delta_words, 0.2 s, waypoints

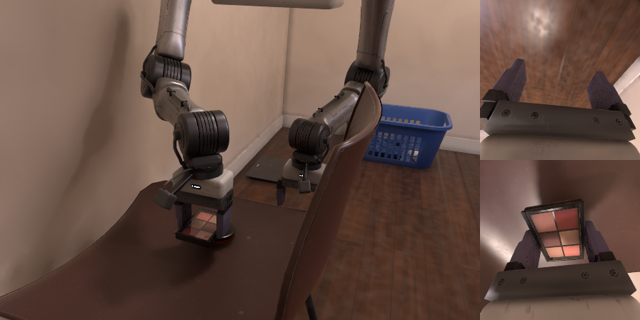R -54 394 636, 1 100 0, -93 1 36, 66. L 164 473 862, 0 100 0, -93 0 35, 94. Camera 904, 1 39 92, 100 -3 0

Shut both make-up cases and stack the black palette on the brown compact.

R right 14 down 5 away 35 tipaway 0 close 4 L away 1
